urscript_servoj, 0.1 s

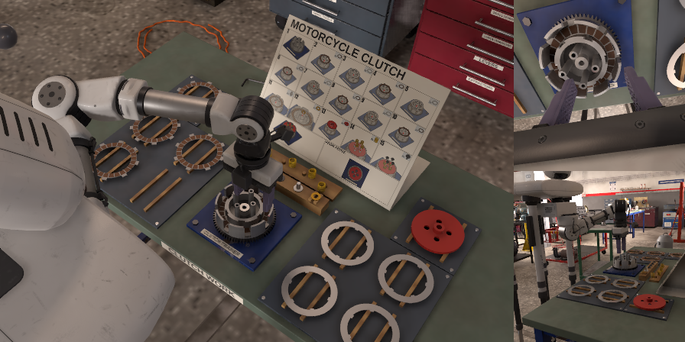R joints -63 106 73 128 67 93 110, 592 -29 115, 1 0 -100, 4 -100 0, 62. Torso joints 573. Base. Camera 34 -474 1026, 51 40 -76, 62 -79 0
servoj([-1.1015, 1.8536, 1.2757, 2.2358, 1.1761, 1.6176, 1.9152])
rq_move(110)
set_torso([0.573])
set_base([0.000, 0.000, 0.0000])

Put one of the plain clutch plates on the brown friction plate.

servoj([-0.9800, 1.8896, 1.2957, 2.2559, 1.1605, 1.5722, 1.8355])
